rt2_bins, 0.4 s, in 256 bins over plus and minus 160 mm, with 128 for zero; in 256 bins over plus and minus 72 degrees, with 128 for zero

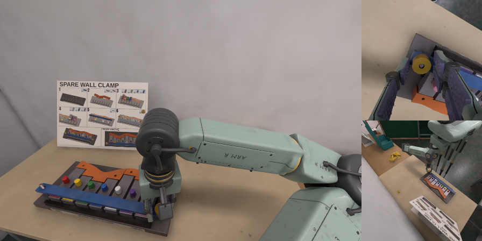R 423 146 79, -1 7 -100, -54 84 6, 40. Base. Camera 241 28 482, 80 27 -54, 32 -95 0

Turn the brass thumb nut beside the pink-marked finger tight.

0 128 128 128 127 123 210 255 128 128 128
